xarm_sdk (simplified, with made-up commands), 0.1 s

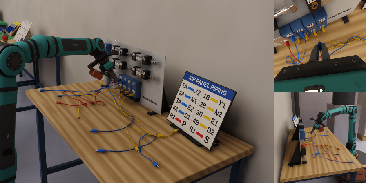R 678 393 170, 54 0 -84, 3 -100 1, 12. Base. Camera 193 -1059 617, 38 87 -32, 92 -38 5
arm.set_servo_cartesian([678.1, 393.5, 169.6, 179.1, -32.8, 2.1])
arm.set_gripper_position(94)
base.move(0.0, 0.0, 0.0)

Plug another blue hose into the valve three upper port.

arm.set_servo_cartesian([702.5, 406.0, 153.4, 180.0, -32.8, 11.4])
arm.set_gripper_position(1)
